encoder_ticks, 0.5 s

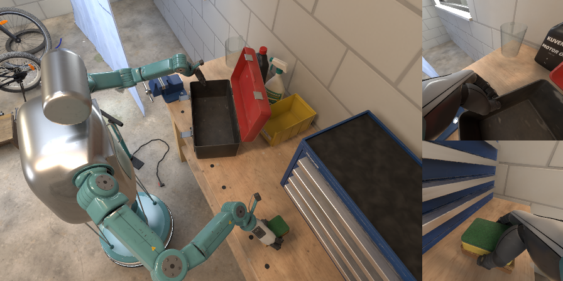R joints 54 68 -64 94 24 -68 137, 552 -523 958, 57 4 -82, 8 -100 0, 57, tips 15 8 124, 21 79 125, 4 80 125. L joints 52 29 -34 84 22 -89 107, 633 275 985, 38 -42 -82, -33 -89 31, 0, tips 15 -40 124, 20 -53 125, 4 -56 125. Torso joints 357. Camera 215 -677 2027, 24 49 -84, 90 -43 0
2659,2827,1315,3117,2318,1270,3609,57,15,8,124,21,79,125,4,80,125,2639,2376,1666,3008,2304,1037,3270,0,15,-40,124,20,-53,125,4,-56,125,357

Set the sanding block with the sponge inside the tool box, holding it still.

2709,2838,1307,3285,2348,1260,3515,42,16,28,123,21,66,123,4,72,123,2639,2376,1667,3009,2305,1036,3270,0,17,-57,117,20,-44,121,4,-49,122,356
